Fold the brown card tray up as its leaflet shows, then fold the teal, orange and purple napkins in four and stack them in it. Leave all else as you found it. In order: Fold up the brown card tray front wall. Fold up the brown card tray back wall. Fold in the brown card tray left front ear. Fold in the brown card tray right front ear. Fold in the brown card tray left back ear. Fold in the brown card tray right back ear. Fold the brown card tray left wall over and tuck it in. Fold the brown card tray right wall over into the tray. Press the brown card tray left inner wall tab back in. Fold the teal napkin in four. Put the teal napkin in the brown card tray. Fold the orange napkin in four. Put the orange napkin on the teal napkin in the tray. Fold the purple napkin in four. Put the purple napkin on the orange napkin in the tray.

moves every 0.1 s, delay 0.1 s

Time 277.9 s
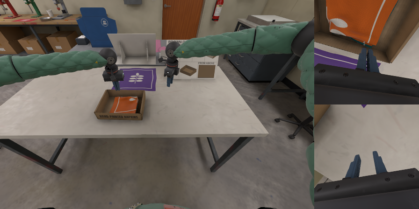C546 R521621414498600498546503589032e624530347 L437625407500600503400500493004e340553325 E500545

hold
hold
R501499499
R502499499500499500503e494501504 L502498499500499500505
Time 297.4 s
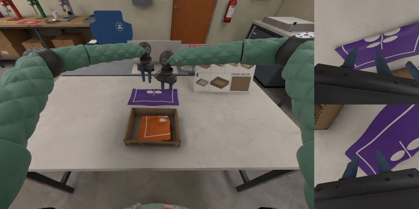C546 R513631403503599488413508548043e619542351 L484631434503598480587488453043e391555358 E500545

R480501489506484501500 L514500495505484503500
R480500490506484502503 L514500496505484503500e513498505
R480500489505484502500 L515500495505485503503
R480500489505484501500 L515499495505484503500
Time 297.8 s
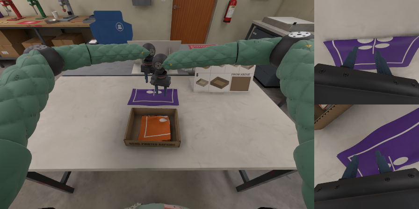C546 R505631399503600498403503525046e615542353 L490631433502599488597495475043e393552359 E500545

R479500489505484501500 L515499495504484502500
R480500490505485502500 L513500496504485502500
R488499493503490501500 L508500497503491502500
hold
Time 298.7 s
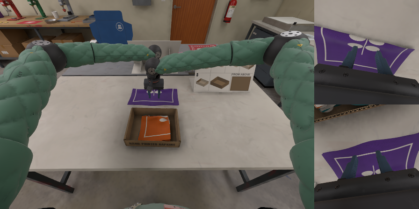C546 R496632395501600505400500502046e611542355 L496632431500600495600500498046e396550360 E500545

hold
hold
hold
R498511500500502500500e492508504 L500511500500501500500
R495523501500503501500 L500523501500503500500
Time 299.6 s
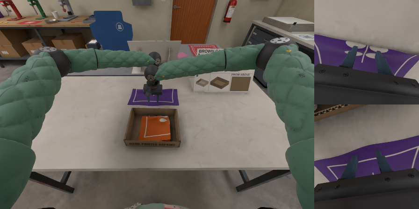C546 R493645396500600505400500507046e607549357 L496645432499600494600500493046e398558360 E500545

R500505498 L500505498
R500505499 L501505498
R500503499 L501504499
R500501499
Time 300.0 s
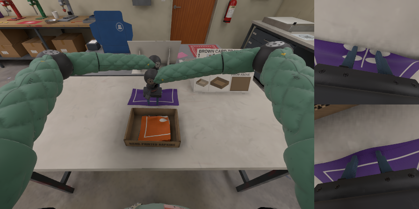C546 R493648396500600505400500507046e607551357 L496648432500600495600500493046e398559361 E500545

hold
R500501499500500500492 L499500499500500500493
hold
L500500499500500500493
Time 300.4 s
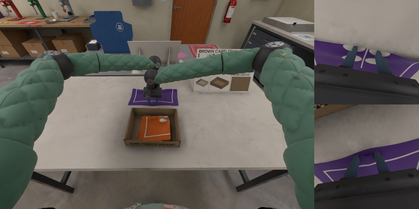C546 R493648396500600505400500507038e607551357 L496648432500600495600500493041e398559361 E500545

hold
R500501499500500500494 L500500499500500500493
hold
hold
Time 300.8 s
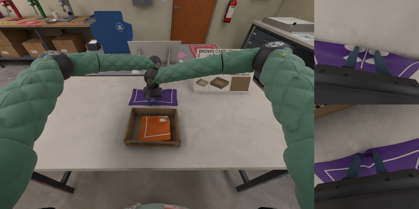C546 R493648396500600505400500507033e607551357 L496648432500600495600500493033e398559361 E500545

hold
R500501499500500500493 L500500499500500500493
hold
R500501499500500500493 L499500499500500500493
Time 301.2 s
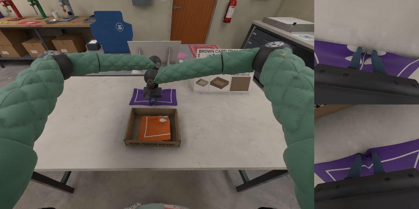C546 R493648396500600505400500507026e607551357 L496648432500600495600500493026e398559361 E500545

hold
R500501499500500500492 L500500499500500500494
hold
R500501498500500500496 L500500499500500500495
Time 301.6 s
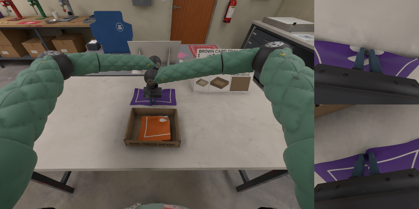C546 R493648396500600505400500507013e607551357 L496648432500600495600500493013e398559361 E500545

hold
R500501498500500500497
hold
L499500500500499500495
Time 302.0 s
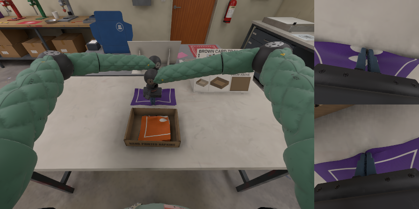C546 R493648396500600505400500507003e607551357 L496648432500600495600500493007e398559361 E500545

hold
hold
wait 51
R500495498 L499494499
R500488498 L499487499
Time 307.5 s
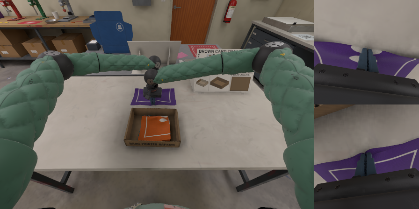C546 R493648396500600505400500507003e607551357 L496648432500600494600500493002e398560361 E500545

R500478498 L500477500
R500470498 L501469499
R501466498 L500464499
R500463498e500485499 L500461499
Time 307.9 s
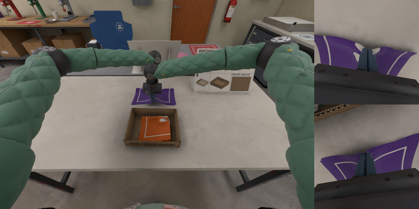C546 R493638396500600505400500507003e608547356 L496638432500600494600500494002e397555360 E500545

R500460498e499483499 L500460500
R500460498e501484498 L500459500
R500460499e500485498 L499458500
R500460499e500486498 L499457500
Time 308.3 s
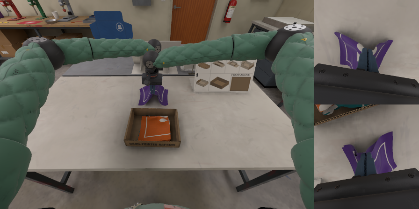C546 R493619396500600506400500507003e610535354 L496620432500600494600500494002e395545360 E500545

R500460499e499485498 L500459499
R500461498 L500459499
R498463495 L498461496
R496464492 L496462493e501483498
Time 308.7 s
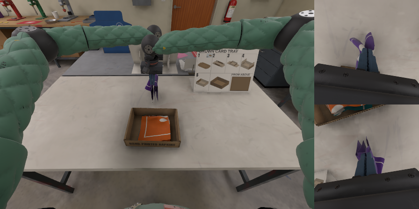C546 R493603395500600505400500507003e611527352 L496603431500600494600500494002e394537358 E500545

R494466486 L493464487e495486496
R492468480 L491466481e490488494
R488472472 L487471473
R485478467 L485476467
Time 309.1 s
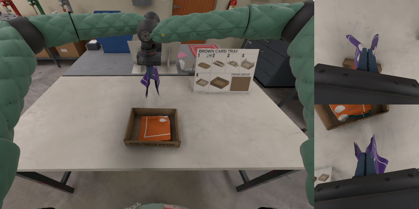C546 R490590389500600506400500507003e611521351 L492591425500600495600500494002e389530356 E500545

R483484462 L483482463
R482488458500499500500e487493503 L482486459
R481492455e486492503 L480492455500499500500
R481495453e482496505 L480495454
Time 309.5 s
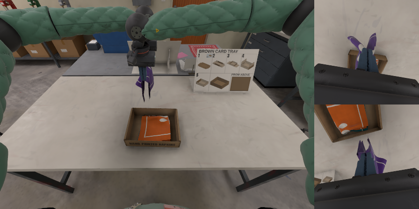C546 R483584373500600506400500506003e607515351 L485585409500600495600500494002e377526349 E500545

R481498454e481498506 L480497454
R481499455e480498506 L481498455
R482499456e479498506 L481498457
R483499458499499500500e478498506 L482498458
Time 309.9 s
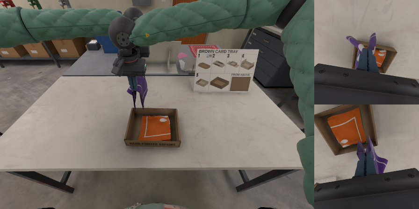C546 R473584351500600506400500506003e597510354 L475584387500600495600500494002e360525339 E500545

R484499461e479500506 L484498461
R486499463e480500505 L486499464
R489499468e482499504 L488498468500499500500
R491498473e484499503 L490498473
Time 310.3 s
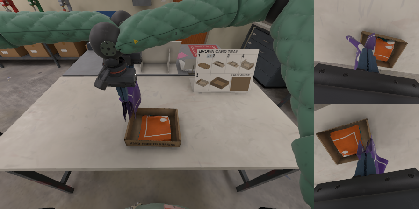C546 R467584338500600506400500505003e590507355 L469584374500600495600500495002e353526333 E500545

R493498478 L492498478
R495499483 L495499483
R498499490499499501500 L498498491
R500499496 L500498497
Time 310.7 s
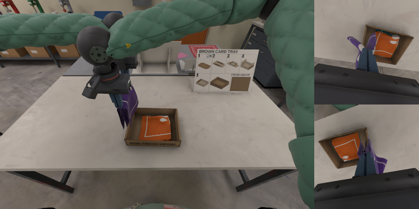C546 R464584330500600506400500505003e584506356 L466584366500600495600499495002e347526328 E500545

hold
hold
hold
hold
